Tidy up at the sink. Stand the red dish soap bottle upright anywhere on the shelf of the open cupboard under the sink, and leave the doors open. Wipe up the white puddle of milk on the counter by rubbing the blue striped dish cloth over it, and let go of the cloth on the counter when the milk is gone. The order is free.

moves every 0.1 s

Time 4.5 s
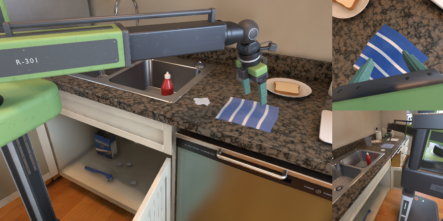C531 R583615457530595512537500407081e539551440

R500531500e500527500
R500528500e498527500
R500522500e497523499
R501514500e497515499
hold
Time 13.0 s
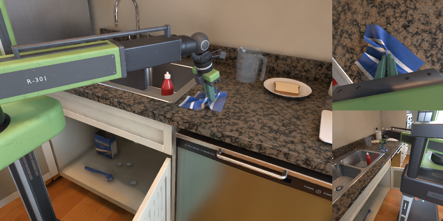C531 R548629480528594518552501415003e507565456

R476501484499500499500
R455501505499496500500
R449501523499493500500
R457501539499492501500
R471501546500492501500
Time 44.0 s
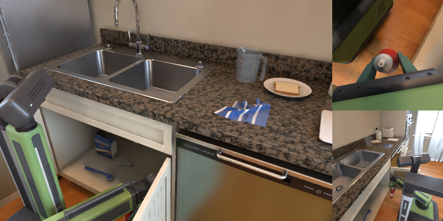C531 R453777457450587504478483596056e466719439

hold
hold
hold
R499500509499506500500
R498501521499513499500
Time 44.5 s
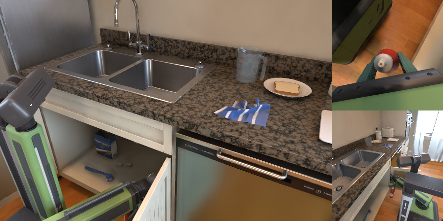C531 R453777458450587505481483597056e466719440

R497502535498522499500
R496502544498528499500
R497502550498532499500
R499502551498535499500
R501502550497536499500
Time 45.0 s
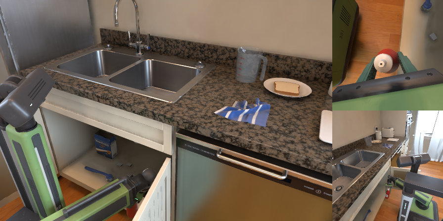C531 R452779478459588522525488596056e461719446

R503502547497536499500
R504502544497536499500
R505502541497536499500
R506502538497536500500
R508502535497536500500
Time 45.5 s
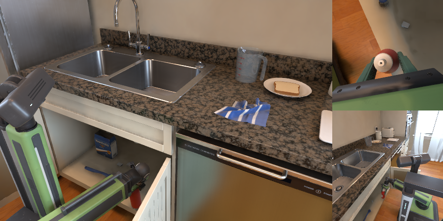C531 R454780497475591535571493570056e454719454

R508502531498536500500
R508502528498536500500
R508501525498536501500
R508501523498536502500
R507502519498536502500
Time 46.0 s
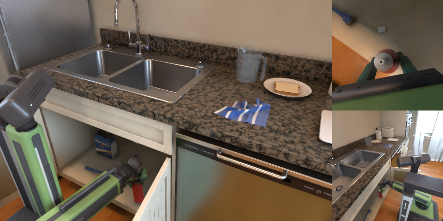C531 R457781509495592539597496522056e446719462

R506502516497536502500
R505502514498536502500
R504501512498536502500
R502501509498534502500
R501501506499531502500
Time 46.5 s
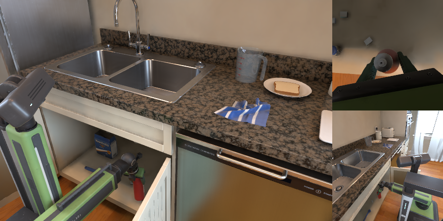C531 R459782514512594533595499469056e438719470

R501501504499524502500
R500501503500518501500
R500500501500510501500
hold
R499500500500501500500
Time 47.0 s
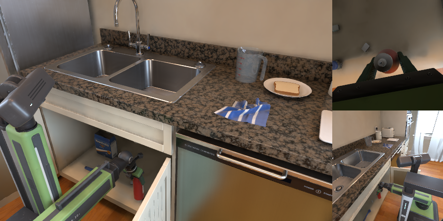C531 R459782515517594530587500450056e435719473

hold
hold
hold
hold
hold
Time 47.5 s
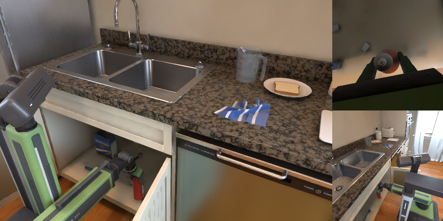C531 R459782515517594529587500450056e435719474

hold
R500501499
R500502499
R500504500
R500504500
